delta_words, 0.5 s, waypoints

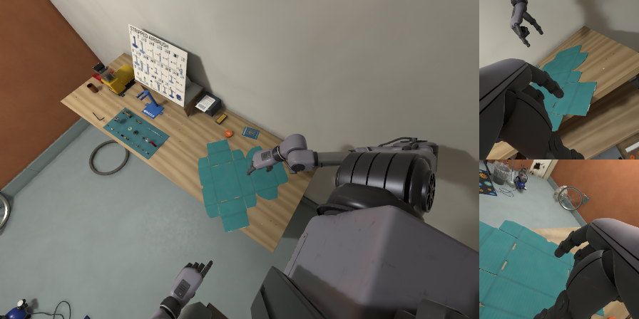R 85 741 239, -9 99 -5, -99 -10 -11, 53, tips 15 0 125, 25 93 126, 5 44 74, -11 40 66, -27 37 59. L -144 755 -161, 11 98 17, -54 20 -82, 51, tips 15 -2 125, 25 -92 126, 5 -44 74, -11 -40 66, -27 -37 60. Base. Head -57 68. Camera 954, 0 93 37, 100 0 0

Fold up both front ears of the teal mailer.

R left 20 down 6 near 52 tipnear 1 ccw 22 tipleft 3 close 8t500506496i500495497m500500501r500500501l500500501 L near 1 tipaway 0 close 12t500492491i500509491m500500500r500500500l500500500
